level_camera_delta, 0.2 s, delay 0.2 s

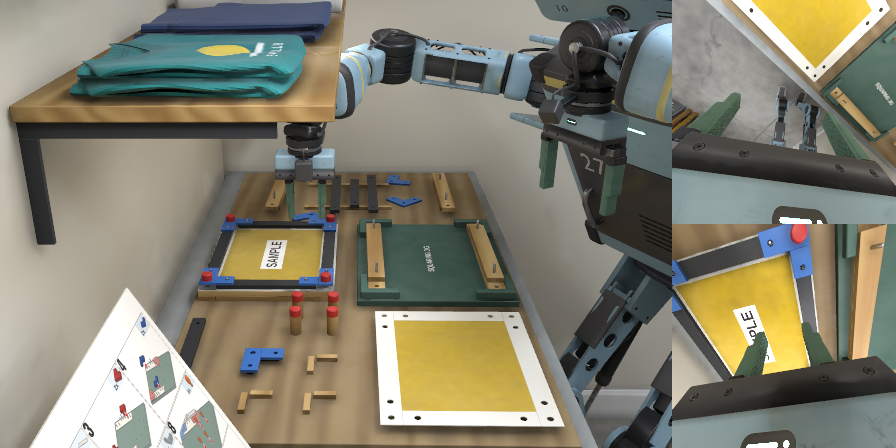R -61 546 1355, 1 100 0, 100 -1 -3, 46. L 339 379 1007, 0 100 0, -45 0 89, 110. Base. Camera 655, 0 39 92, 100 1 0

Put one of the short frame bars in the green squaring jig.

R441500602500502501500 L500500500 B500500500
